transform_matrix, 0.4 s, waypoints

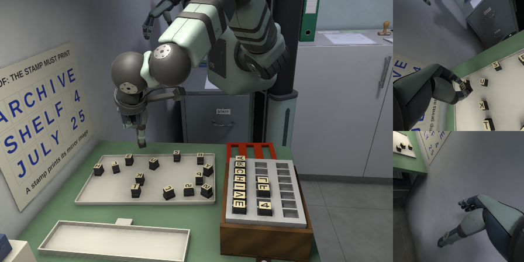R 282 -139 251, 0 0 -100, 100 0 0, 81, tips 13 -10 103, 18 89 104, 3 90 105, -11 90 102. L 471 318 111, 1 0 -100, -2 100 0, 6, tips 13 -26 104, 14 -52 105, 6 -36 54, -8 -34 49. Base. Camera 547 906 425, -30 -83 -47, -93 37 -5
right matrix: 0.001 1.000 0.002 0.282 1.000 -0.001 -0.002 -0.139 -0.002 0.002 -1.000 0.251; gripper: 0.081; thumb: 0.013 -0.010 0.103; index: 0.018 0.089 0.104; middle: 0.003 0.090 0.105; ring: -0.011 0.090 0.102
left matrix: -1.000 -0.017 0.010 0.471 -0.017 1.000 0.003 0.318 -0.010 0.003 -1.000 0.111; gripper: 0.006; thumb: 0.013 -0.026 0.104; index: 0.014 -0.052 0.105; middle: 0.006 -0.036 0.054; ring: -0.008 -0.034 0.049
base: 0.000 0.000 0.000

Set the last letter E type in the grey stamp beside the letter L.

left matrix: -0.827 -0.562 0.005 0.445 -0.562 0.827 0.005 0.347 -0.007 0.002 -1.000 0.129; gripper: 0.000; thumb: 0.014 -0.034 0.101; index: 0.015 -0.043 0.102; middle: 0.006 -0.037 0.053; ring: -0.008 -0.035 0.048
